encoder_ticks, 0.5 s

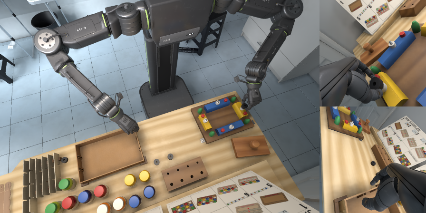R joints 89 91 -117 119 84 -29 -14, 399 -334 75, 0 0 -100, 78 63 0, 19, tips 13 17 104, 13 62 106, 5 36 62, -8 34 56, -18 33 50. L joints 71 69 -101 120 31 -48 68, 469 255 50, 0 0 -100, -99 13 0, 13, tips 13 -22 104, 14 -57 105, 6 -38 53, -9 -36 47, -18 -35 43. Torso joints 672. Base. Camera 695 -289 845, -42 14 -90, 33 94 -1
3057,3081,719,3405,3005,1718,1894,19,13,17,104,13,62,106,5,36,62,-8,34,56,-18,33,50,2856,2832,895,3409,2406,1502,2822,13,13,-22,104,14,-57,105,6,-38,53,-9,-36,47,-18,-35,43,672,0,0,2048

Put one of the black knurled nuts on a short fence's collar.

3057,3081,719,3405,3005,1718,1894,19,13,17,104,13,62,106,5,36,62,-9,34,55,-18,33,49,2842,2825,894,3399,2387,1509,2834,1,15,-38,99,16,-40,100,6,-38,53,-9,-36,47,-18,-35,43,672,0,0,2048
